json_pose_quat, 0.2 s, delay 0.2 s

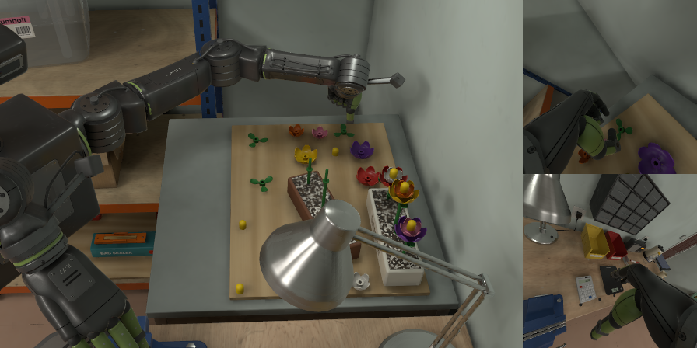R 479 -114 362, 0 0 -100, 100 0 0, 96, tips 15 -12 123, 21 106 124, 4 106 125, -13 107 122, -28 104 102. L 316 751 73, 0 2 -100, 58 -81 -1, 15, tips 17 -26 106, 17 -68 108, 6 -44 74, -10 -40 66, -21 -39 60. Base. Camera 849 -293 998, -44 56 -70, 79 61 0
{"right": {"position": [0.479, -0.114, 0.362], "rotation": [0.000, -0.707, -0.707, 0.001], "gripper": 0.096, "thumb": [0.015, -0.012, 0.123], "index": [0.021, 0.106, 0.124], "middle": [0.004, 0.106, 0.125], "ring": [-0.013, 0.107, 0.122], "little": [-0.028, 0.104, 0.102]}, "left": {"position": [0.316, 0.751, 0.073], "rotation": [0.007, -0.952, -0.305, -0.004], "gripper": 0.015, "thumb": [0.017, -0.026, 0.106], "index": [0.017, -0.068, 0.108], "middle": [0.006, -0.044, 0.074], "ring": [-0.010, -0.040, 0.066], "little": [-0.021, -0.039, 0.060]}, "base": [0.000, 0.000, 0.000]}

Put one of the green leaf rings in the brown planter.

{"left": {"position": [0.308, 0.741, 0.070], "rotation": [0.007, -0.896, -0.444, -0.003], "thumb": [0.017, -0.025, 0.106], "middle": [0.006, -0.044, 0.075], "ring": [-0.010, -0.040, 0.067], "little": [-0.020, -0.039, 0.059]}}
